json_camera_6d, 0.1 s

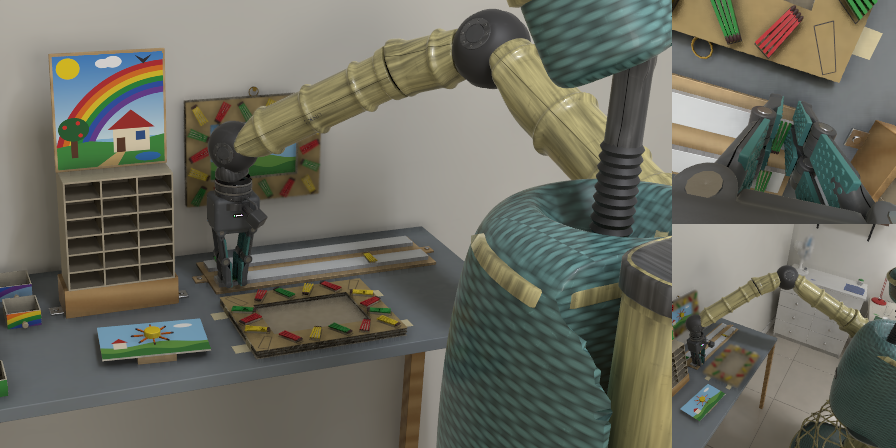R -181 84 1964, -5 93 37, -92 10 -37, 14. Base. Camera 1641, 4 -93 -38
{"arm": {"position": [-0.181, 0.084, 1.964], "rotation": [0.378, 0.360, -0.853, -0.924, 0.101, -0.367], "gripper": 0.014}, "base": [0.000, 0.000, 0.000]}

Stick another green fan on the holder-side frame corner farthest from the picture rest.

{"arm": {"position": [-0.181, 0.079, 1.962], "rotation": [0.379, 0.361, -0.852, -0.924, 0.102, -0.368], "gripper": 0.008}, "base": [0.000, 0.000, 0.000]}
